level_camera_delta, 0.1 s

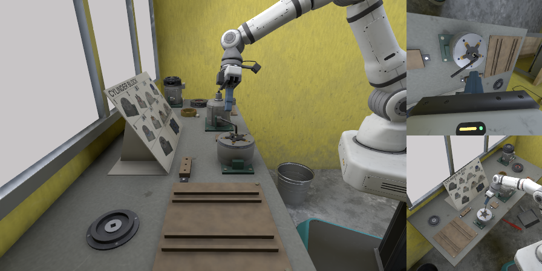R 81 197 678, -9 87 -48, 13 -46 -88, 0. Base. Camera 369, 0 40 92, 100 1 0

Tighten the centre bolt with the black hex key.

R497509479536466504500 B500500500
